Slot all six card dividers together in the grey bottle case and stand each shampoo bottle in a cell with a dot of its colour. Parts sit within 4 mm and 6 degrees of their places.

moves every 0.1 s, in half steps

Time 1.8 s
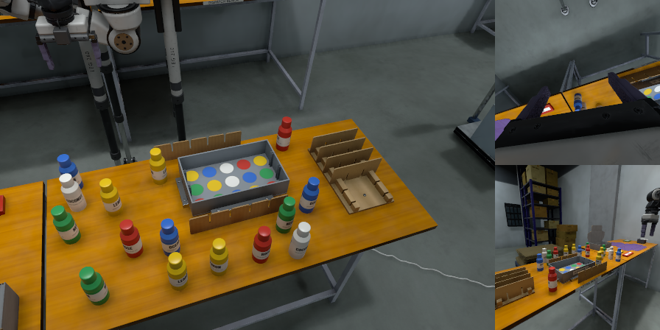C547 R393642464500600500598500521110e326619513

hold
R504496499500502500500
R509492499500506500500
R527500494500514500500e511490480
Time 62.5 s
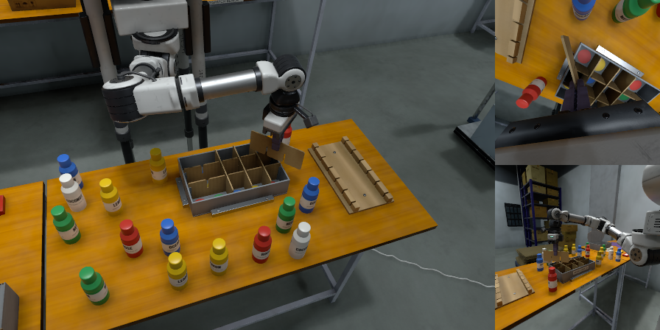C547 R530672425500600500452500412002e439625412

R407496476502538501500e405500509
R409496477502538501500e407498516
R408496479500538500500e407496523
R408496479499538502500
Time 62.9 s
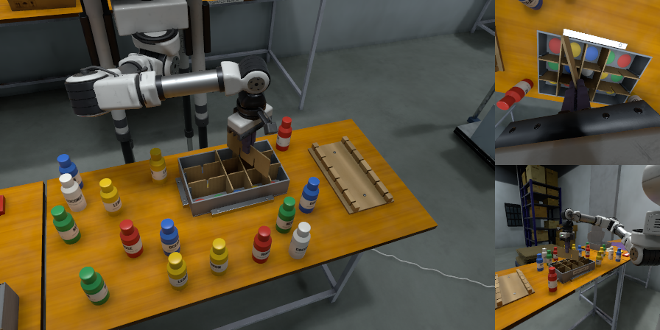C547 R510671420500600500429500429002e419625415

R406496478501540503500
R408496479502540501500
R414498479500536500500
R426502483500530500500
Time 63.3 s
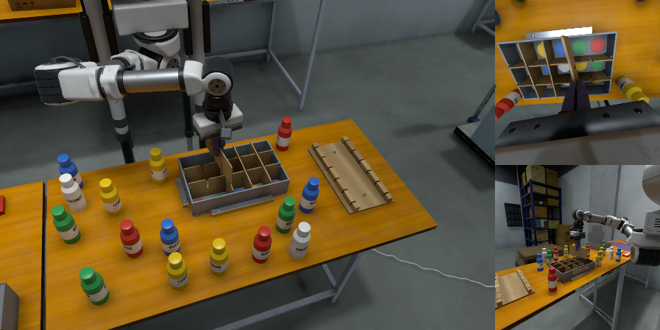C547 R489670416500600500411500455002e400625423

R451512489499522502500
R477520495499514502500
R494516498
hold
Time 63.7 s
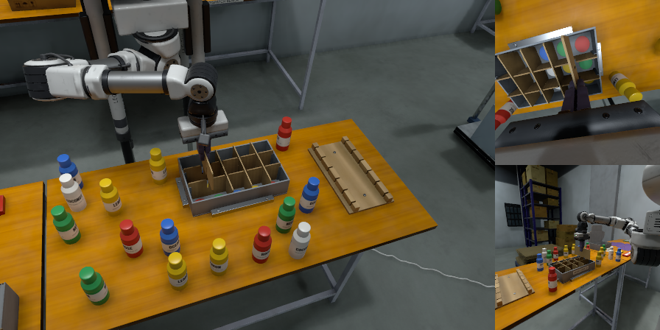C547 R482673414499600500406500465002e394626426

R500500500500500500500
hold
hold
R501508498
R501518498
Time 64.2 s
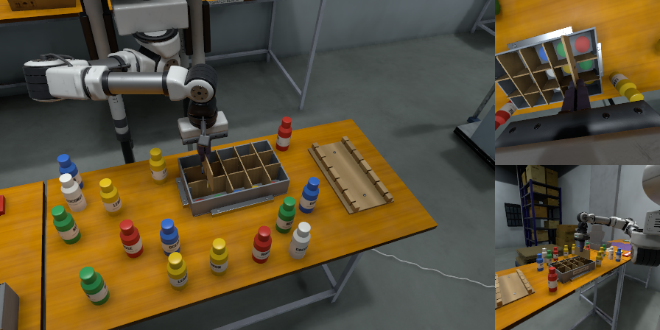C547 R482674414500600500406500465002e394626426

R501526498
R500530500
R500536500
R500544500
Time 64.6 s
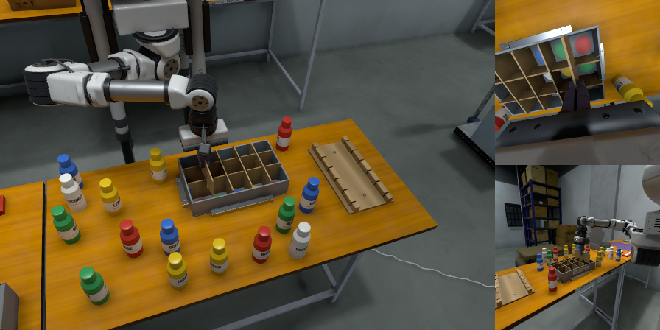C547 R482679414499600500406500465002e393629425

R500554500e496530492
R500556500
R501546498
R500534500
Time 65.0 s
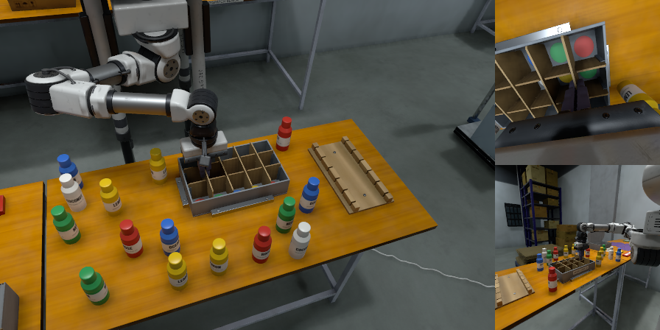C547 R482690414500600500406500465002e393634424

R500526500
R500520500
R500512500
R500506500
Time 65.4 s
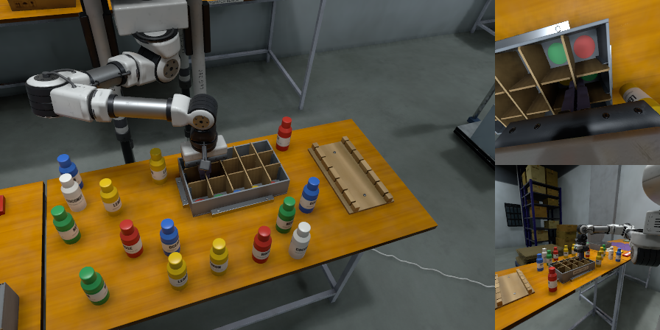C547 R482693414500600500406500465002e393635424

hold
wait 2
R500502500500500500518
hold
hold
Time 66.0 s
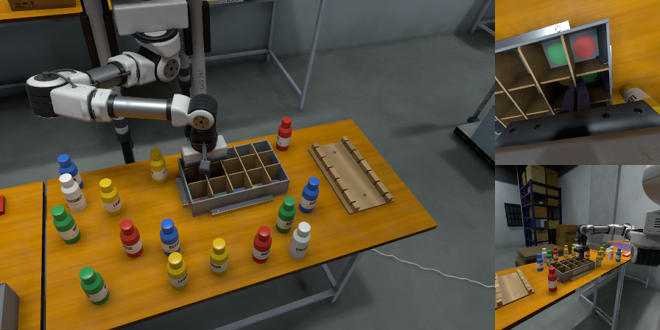C547 R482693414500600500406500465002e393635424

hold
hold
hold
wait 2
R500488500
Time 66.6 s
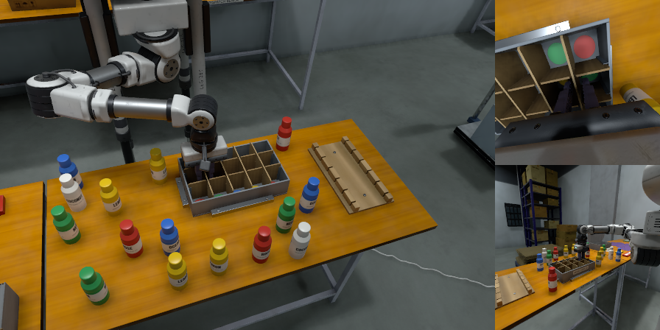C547 R482693414500600500406500465020e393635424

R500472500
R497444497
R492424491
R478424472
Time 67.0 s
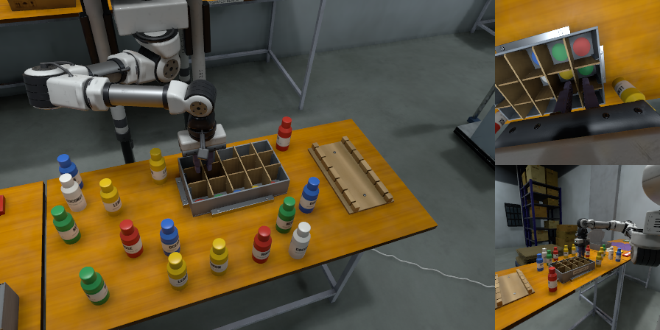C547 R481681412500600500406500465020e392631425

R461436450500500500528
R445458428
R436474417
R434484412
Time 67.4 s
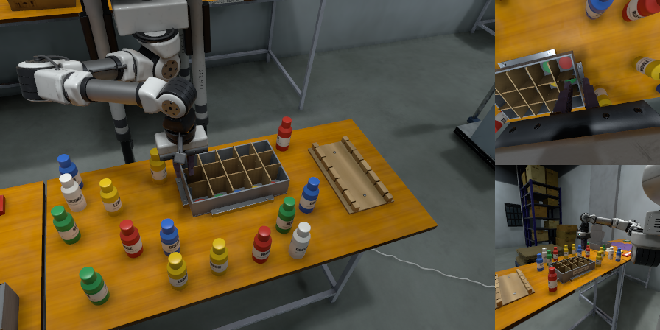C547 R470672397500600500406500465027e388629429

R432486411500500500500e483518507
R432486411e488514505
R434486412e495488509
R434486412e501470511
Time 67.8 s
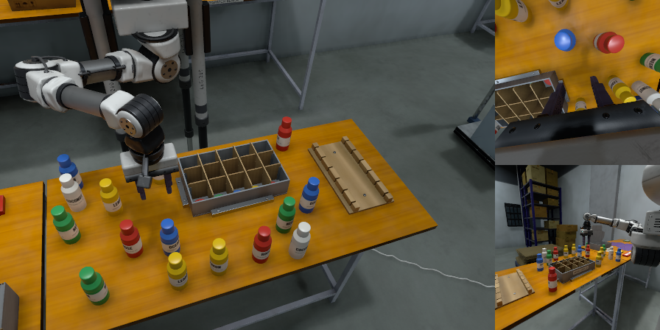C547 R456670379500600501406500465048e385630431

R435486416
R442490425
R456496440
R472508462
